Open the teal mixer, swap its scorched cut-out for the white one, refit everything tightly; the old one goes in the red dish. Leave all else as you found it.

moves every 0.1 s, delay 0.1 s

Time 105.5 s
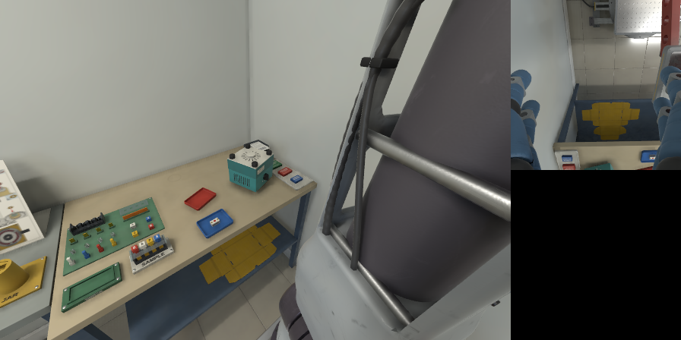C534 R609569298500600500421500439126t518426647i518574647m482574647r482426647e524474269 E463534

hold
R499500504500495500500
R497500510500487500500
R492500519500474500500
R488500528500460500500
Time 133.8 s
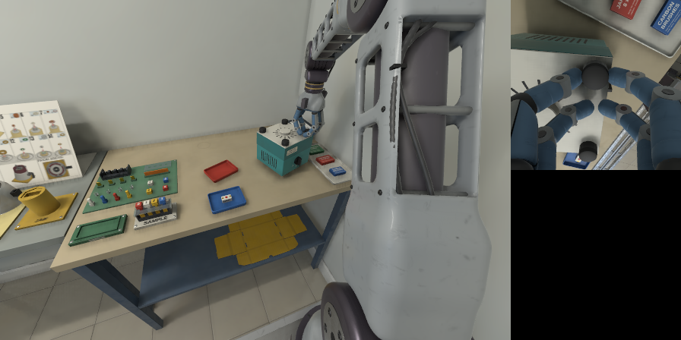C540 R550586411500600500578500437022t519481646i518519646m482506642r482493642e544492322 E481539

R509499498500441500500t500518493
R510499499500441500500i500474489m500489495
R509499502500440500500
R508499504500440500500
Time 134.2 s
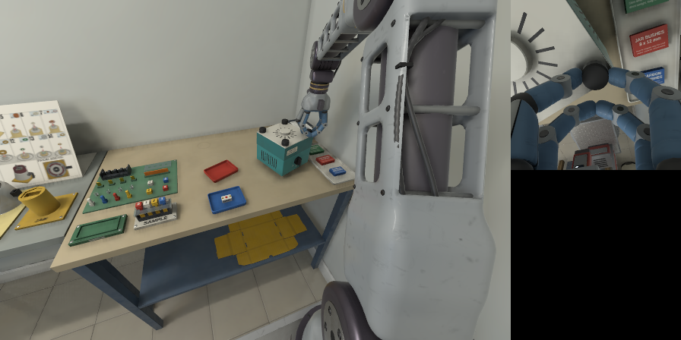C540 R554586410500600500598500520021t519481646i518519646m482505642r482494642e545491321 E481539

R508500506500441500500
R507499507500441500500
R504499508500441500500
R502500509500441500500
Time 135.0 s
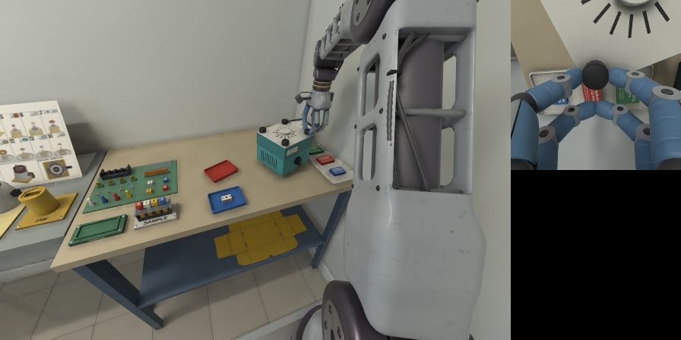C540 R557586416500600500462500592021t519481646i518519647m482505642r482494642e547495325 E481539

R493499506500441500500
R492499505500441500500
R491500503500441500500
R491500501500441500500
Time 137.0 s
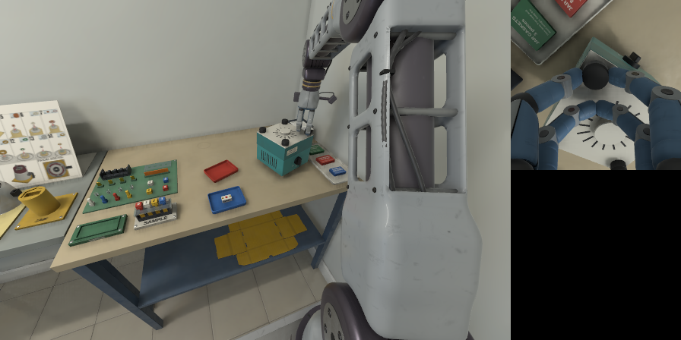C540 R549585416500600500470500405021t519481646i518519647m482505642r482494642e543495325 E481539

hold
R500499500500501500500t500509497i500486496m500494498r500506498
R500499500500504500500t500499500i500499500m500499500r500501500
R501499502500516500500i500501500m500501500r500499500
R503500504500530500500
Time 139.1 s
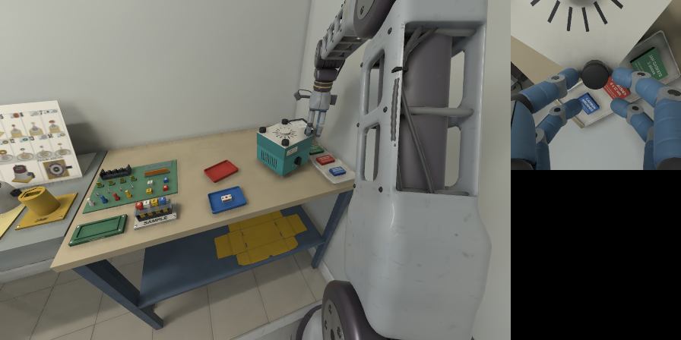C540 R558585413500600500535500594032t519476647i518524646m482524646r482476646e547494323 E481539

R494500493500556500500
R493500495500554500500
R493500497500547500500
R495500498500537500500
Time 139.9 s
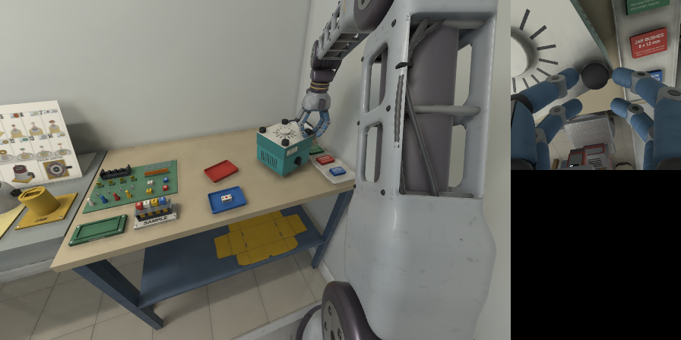C540 R554585410500600500599500514032t519476647i518524646m482524646r482476646e545491321 E481539

hold
hold
hold
R500501500
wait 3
R500500500500499500500t500503500i500497500m500497500r500503500
R500500500500498500500t500505500i500494500m500494500r500506500
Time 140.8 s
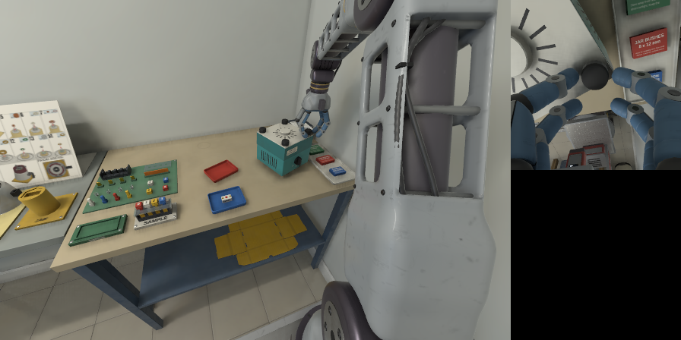C540 R554585410500600500599500514032t519476647i518524646m482524646r482476646e545491321 E481539

R500500500500498500500t500505500m500496500r500504500
R501500500500496500500t500505500i500496500m500495500r500504500
R503500501500484500500t500499500i500501500m500496500r500504500
R504500502500470500500m500496501
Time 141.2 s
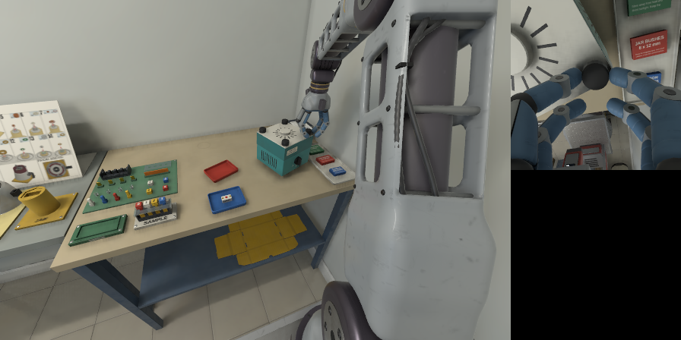C540 R554585410500600500598500518025t519480647i518521647m482519646r482481646e545491321 E481539

R506500504500457500500t500505498i500494498m500496499r500503499
R507500505500448500500t500513496i500484495m500488495r500511495
R506500507500443500500t500518493i500476490m500480490r500519491
R505500508500442500500t499519492i500475489m500482490r500519491
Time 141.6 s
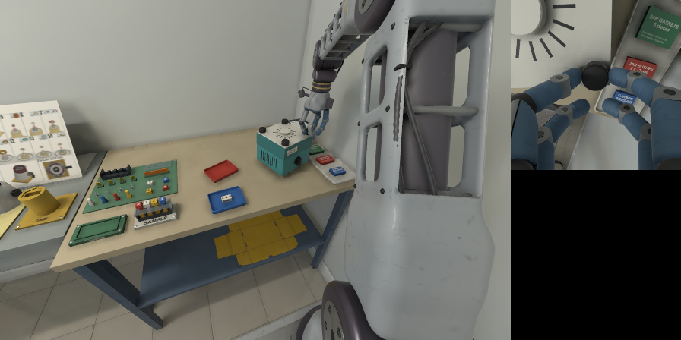C540 R556585412500600500572500570023t519480647i518520646m482512645r482487645e546492322 E481539

R503500509500442500500t499520492m500488494r500513494
R501499509500442500500i500476490r500511495
R500499509500442500500
R498500509500442500500
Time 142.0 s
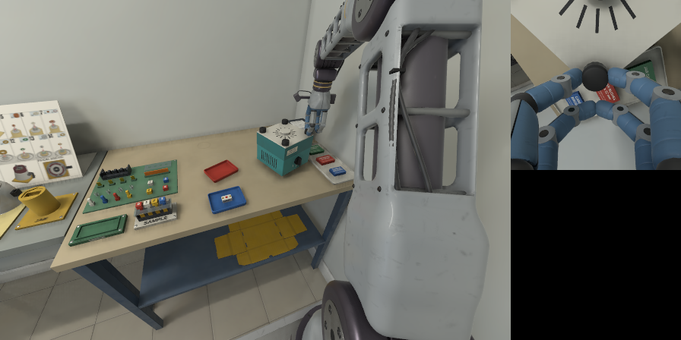C540 R558585415500600500494500600021t518481646i518519646m482505642r482494642e547495325 E481539

R496500508500442500500
R494499508500442500500
R493498506500442500500
R492498504500442500500
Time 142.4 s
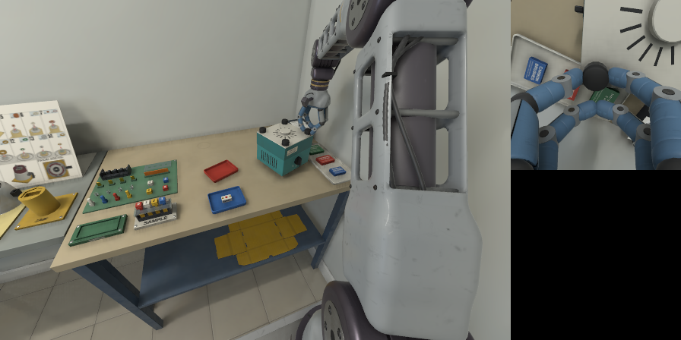C540 R556585418500600500420500560021t518481646i518519646m482505642r482494642e547497327 E481539

R491498502500442500500
R491499500500444500500
R492499499500452501500
R494500498500462501500t500517493i500474489
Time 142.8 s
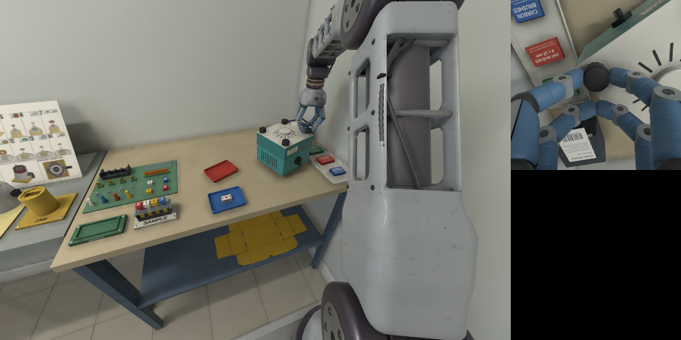C540 R552585419501600500402500480021t518482646i518519646m482505642r482494642e545497328 E481539

R497500499500479500500
R499500499500493500500
R499500500500499500500t500515494i499478491m500492497r500508497
Rt500510497i499485495m500499500r500501500
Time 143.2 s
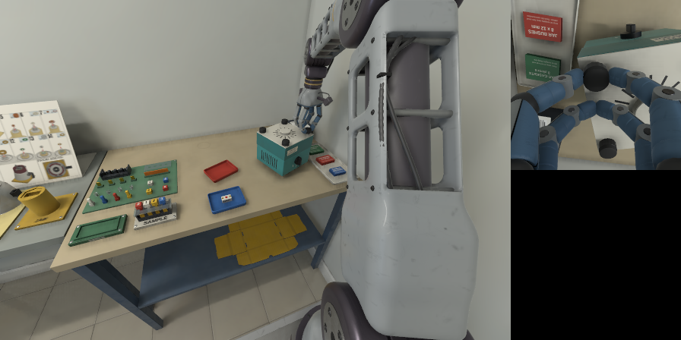C540 R551585419500600500415500447021t518482646i518519646m482505642r482494642e544497327 E481539

Rt500508497i499488496m500501501r500499501
R500500500t500509497i499486496m500499500r500501500
R500496500i499488496m500500499r500500501
R500487500i499487496
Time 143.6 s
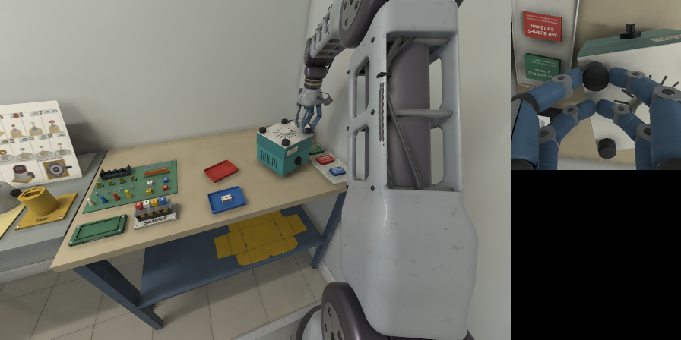C540 R551584419500600500415500447022t518481647i518520647m482507643r482493643e544497327 E481539

R500483500i499487496
R500487500i499487496m500499500r500501499
R499493499500503500500i499487496
R497497495500508500500i499487495
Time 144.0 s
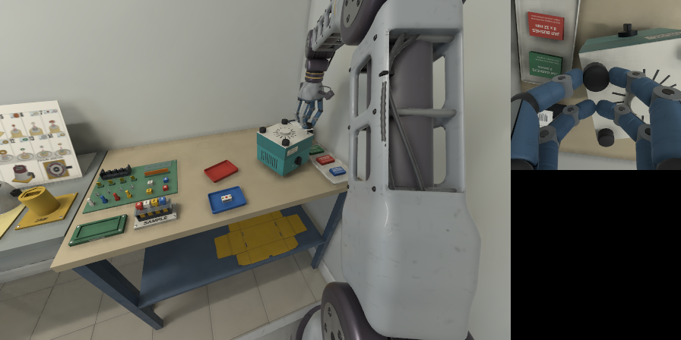C540 R551579419500600500415500447022t518482647i518520647m482507642r482492644e544496326 E481539

R489499485500516500500i499487495
R479500472500527500500i498487495
R470500462500534500500i498487496
R466500456500538500500i498486495r500502499
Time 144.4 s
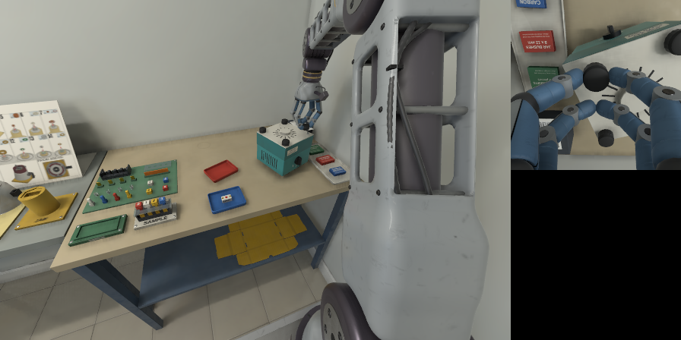C540 R546578412500600500405500469022t518482647i518520647m482507643r482492643e542491320 E481539

R464500453500539500500t501511496i498483494m500496498r500504498
R464500452499539500500t501513495i498481493m500494497r500507497
R465500453499539500500t500515494i498478491m500492496r500508496
R466500454500539501500t500516493i498476490m500490495r500510495
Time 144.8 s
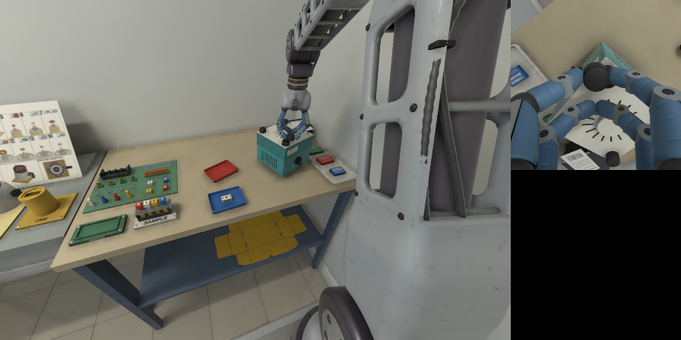C540 R530578393501600500403500525021t519482647i518520647m482506642r482493643e536481304 E481539

R470504460500539501500t500518493i498474489m500488495r500512494
R477511470499539500500t500517493i498474488
R486524482499537500500i498473488
R494540492500534501500i498473488m500489494
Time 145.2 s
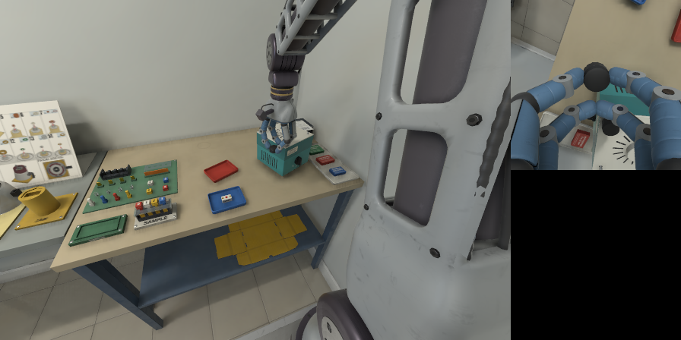C540 R518580376501600500433500574021t519483646i518520647m482505642r482494642e533477291 E481539

R499553498500527501500i498474488
R500557500499516500500i498474488
R500555500500507500500i498473488
R500550500i498474488
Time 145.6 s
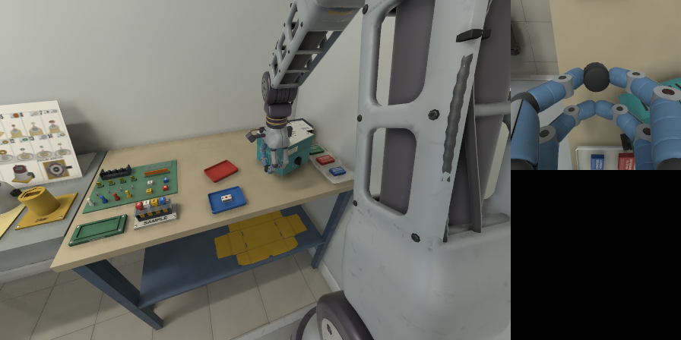C540 R516601374500600500466500594020t519483646i518520646m482505642r482494642e531480300 E481539

R500542500i498474488
R500533500500500500500i498474488
R500523500t500514495i498477491m500493497r500508496
R500515500t500509497i498484495m500499500r500501500
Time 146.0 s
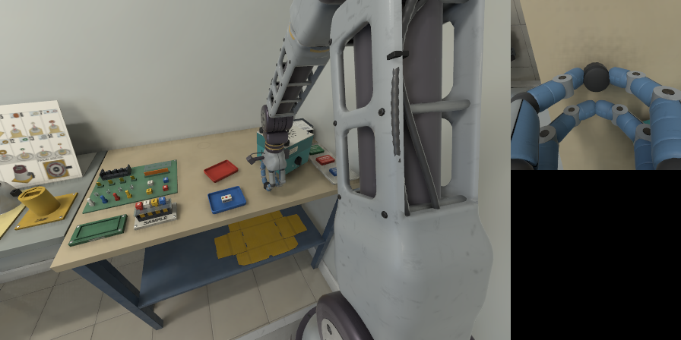C540 R516620374500600500468500595020t519483646i518519646m482505642r482494642e529486312 E481539

R500508500t500507498i498487496m500502501r500499501
Rt500508497i498487495
Rt500510496i498485495m500498499r500503499
Rt500513495i498483494m500495498r500506497
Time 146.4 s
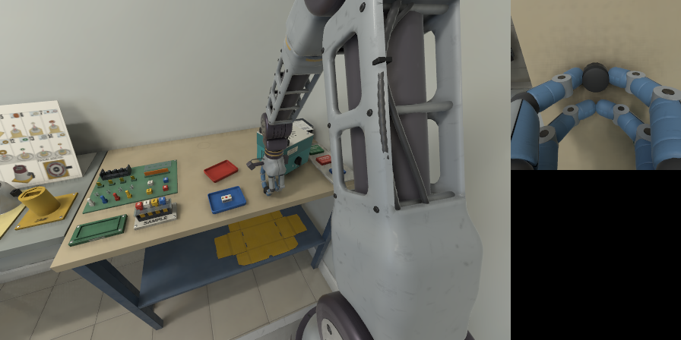C540 R516624374500600500468500595022t519481647i518519646m482507643r482492643e528488315 E481539

Rt500515494i498481493m500492496r500508496
Rt500507498i499490497m500497499r500503499
R500500500500501500500t500499500i500499500m500501500r500499500
Ri500501500r500498501
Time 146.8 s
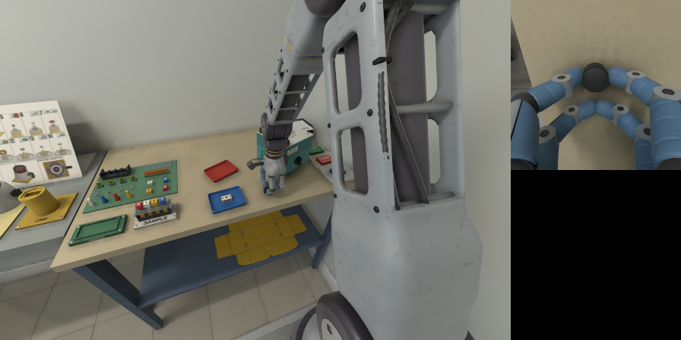C540 R516624374500600500468500595021t519481647i518519646m482506643r482494643e528488314 E481539

Rt500499500m500502500
Ri500501500m500502500r500498500
Rt500499500i500501500m500502500r500498500
Rt500495500i500505500m500506501r500494501
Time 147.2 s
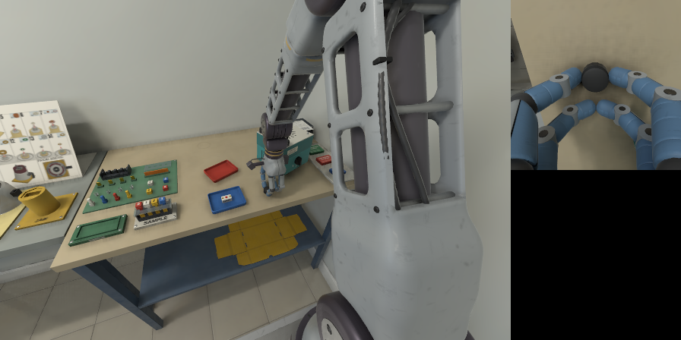C540 R516624374500600500469500595026t519479647i518521646m482508643r482492644e528488314 E481539

Rt500492499i500508500m500514502r500486502
Ri500508500m500516503r500484502
Rt500497500i500504500m500513502r500487502
R500495500t499501500i500501500m500506501r500494501
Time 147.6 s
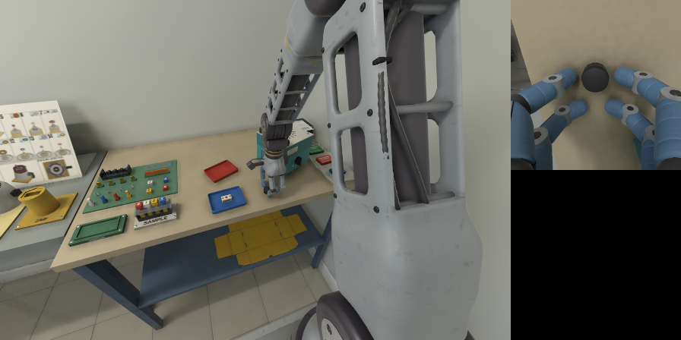C540 R516624374500600500469500595039t519472646i518528647m482520645r482480645e528488314 E481539

R500485500t499498500i500502500m500506501r500494501
R500470500t500496500i500504500m500507501r500494500
R500454500i500503500r500494500
R500443500500503500500
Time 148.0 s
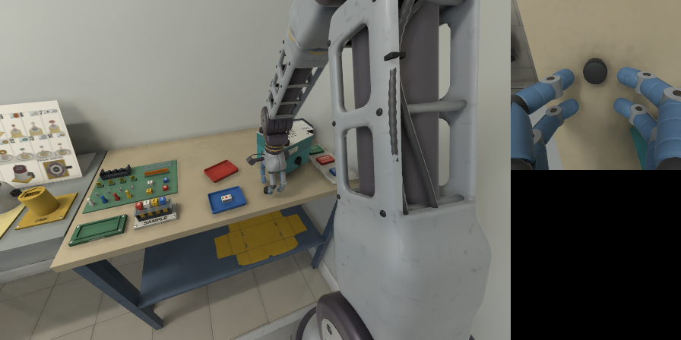C540 R516617374500600500469500595044t518470647i518530647m482529646r482471646e529485310 E481539

R500440500500509500500t500499500
R500442500499523500500
R500445500499540500500
R501456505500551500500
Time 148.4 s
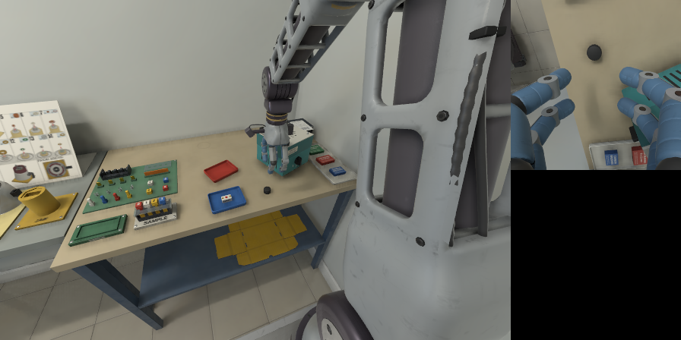C540 R516592374500600500485500599048t519468647i518532647m482532647r482468646e532478295 E481539

R503473513500554500500
R505489527500555500500
R508497543500556500500
R510500555500556500500
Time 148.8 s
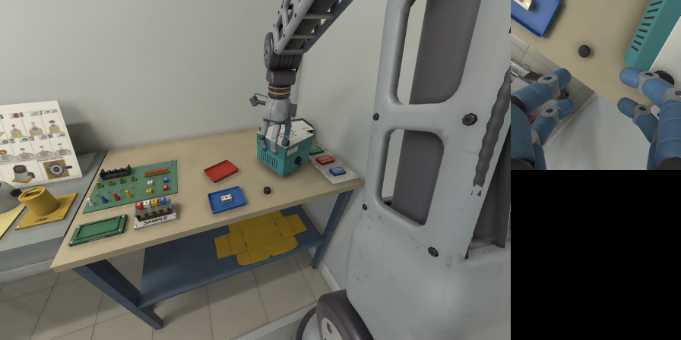C540 R517579380500600500559500581048t519468647i518532647m482532647r482467646e533478294 E481539

R511501560500556500500
R512500560500556500500
R512500560500556500500
R512500560500556499500
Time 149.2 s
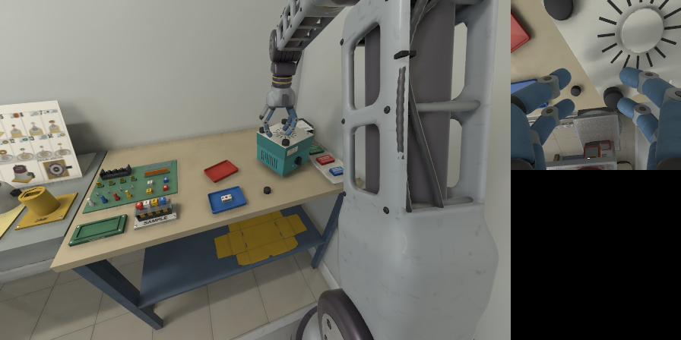C540 R523579407500600499600500500048t519468647i518532647m482532647r482467646e533491320 E481539

R511501561501556499500
R510500555501556500500
R509500546501556500500
R506500532501549500500
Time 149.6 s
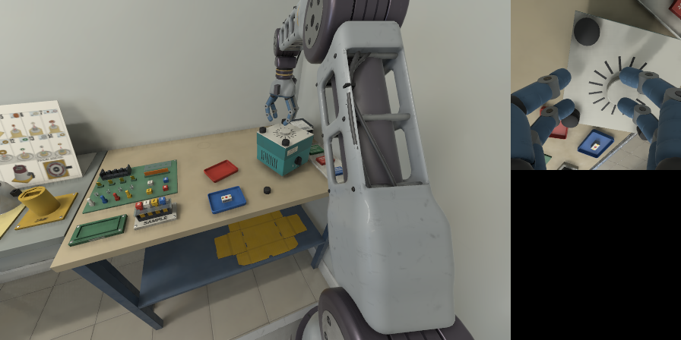C540 R527579429500600499575500433048t519468647i518532647m482532647r482467646e534504335 E481539

R503500517501536499500
R501499506501522500500
R500500501500509500500
R500500500500502500500
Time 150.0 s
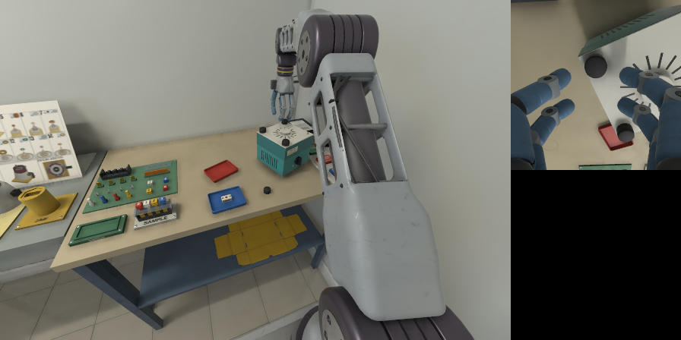C540 R529579438500600500528500404048t519468647i518532647m482532647r482467646e535514343 E481539

hold
hold
R500505500t500504500i500497500m500496500r500503500
R501511500t500505500i500495500m500495500r500505500
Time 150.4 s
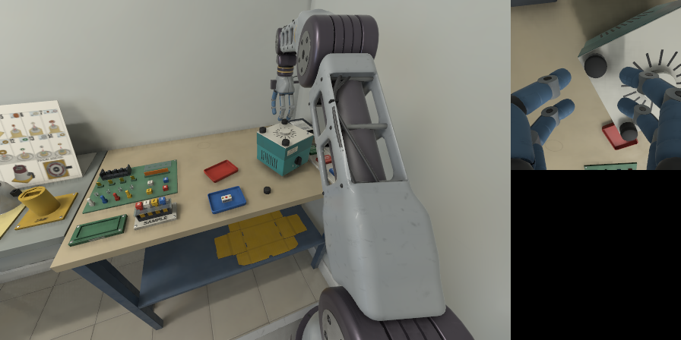C540 R529580438500600500526500403047t519468647i518532647m482532647r482468646e535514343 E481539

R501514500t500505500m500495500
R500513500t500504500i500495500m500496500r500505500
R500510500i500497499m500496499
R500507500t500508498i500489497m500488497r500511497
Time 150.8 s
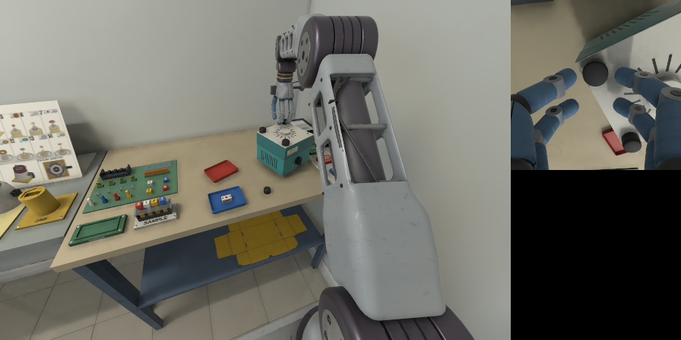C540 R529585438500600500526500404036t519474647i518526647m482526647r482473646e535514344 E481539

Rt500501500i500499500m500499500r500501500
Rr500499501
hold
hold
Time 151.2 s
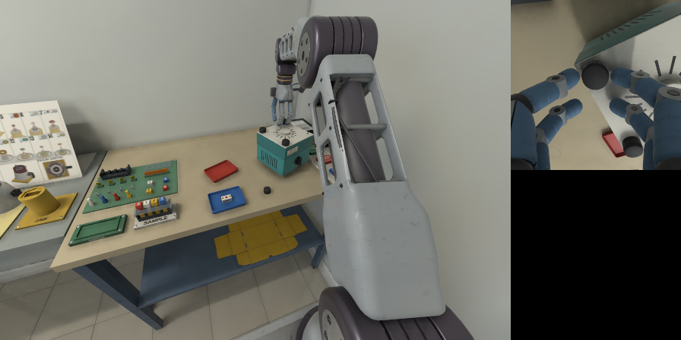C540 R529586438500600500526500404032t519476646i518524646m482523646r482476646e535514344 E481539

Rt500502500i500499500m500499500r500501500
R500500500500499500500t500505500i500495500m500495500r500505500
Ri500492500m500491500r500509500
R500500499500498500500t500505500i500496500m500495500r500505500
R500500499500494500500t499500500i500501500m500495500r500505500
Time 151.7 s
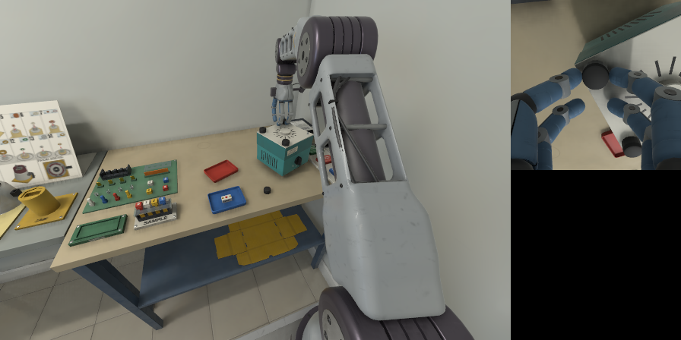C540 R529586438500600500527500404025t519479647i518521647m482519647r482481647e535514344 E481539

R501500498500489500500t500504498i500495498m500496498r500505498
R502500497500479500500t500511496i500484495m500487495r500514495
R503500495500469500500t500517493i500476490m500480490r500521490
R504500495500457500500t500518493i500476490m500482491r500518491
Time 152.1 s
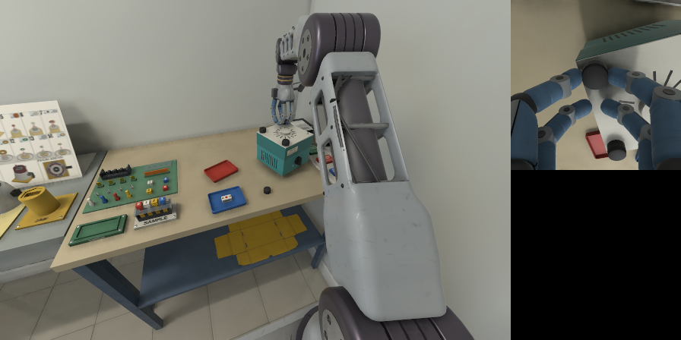C540 R530586437500600500549500413022t519480646i518519646m482509643r482491644e535513343 E481539

R506500495500447500500t500519493i500476490m500487494r500512494
R508500495500442500500t500518493m500488495
R509500497500441500500
R509500499500442500500
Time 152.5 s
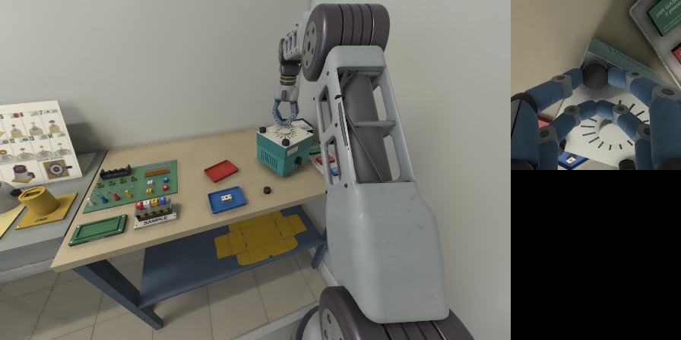C540 R532586435500600500596500473021t519481646i518518646m482505642r482494642e536510341 E481539

R509500501500442500500
R509500503500441500500
R508500505500441500500
R507500506500442500500
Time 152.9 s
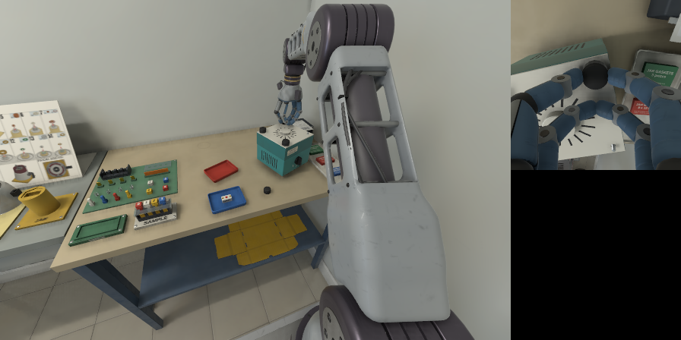C540 R536586436500600500583500556021t519481646i518518646m482505642r482494642e538510341 E481539

R505500507500442500500
R503500509500442500500
R501500509500441500500
R499500509500441500500
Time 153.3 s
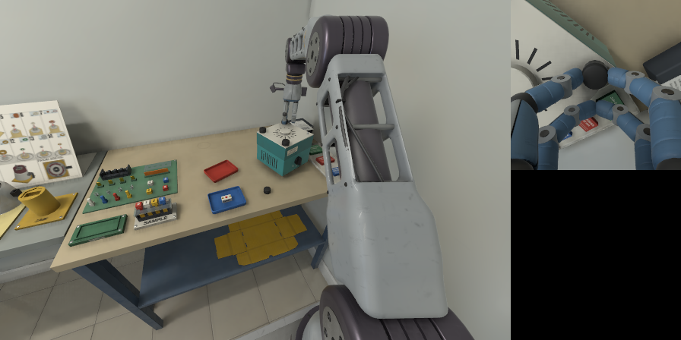C540 R538586439500600500511500599021t519481646i518518646m482505642r482494642e539514344 E481539

R498500509500442500500
R496500508500442500500
R494500507500441500500
R493500506500441500500
